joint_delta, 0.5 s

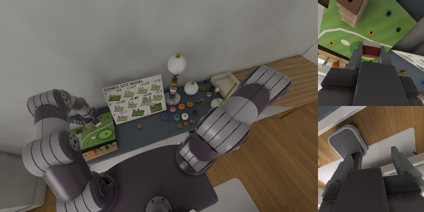R joints 69 8 54 118 -16 -1 -38, 139 -389 139, 1 -1 -100, -26 -97 0, 94. L joints 9 47 30 72 1 31 13, 508 255 109, 1 -1 -100, 40 -92 1, 39. Torso joints 771. Base. Camera 9 -25 874, 52 -19 -83, -34 -94 0

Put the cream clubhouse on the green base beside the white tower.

R499498501499501501500500 L644634417350486600174461 B500500500
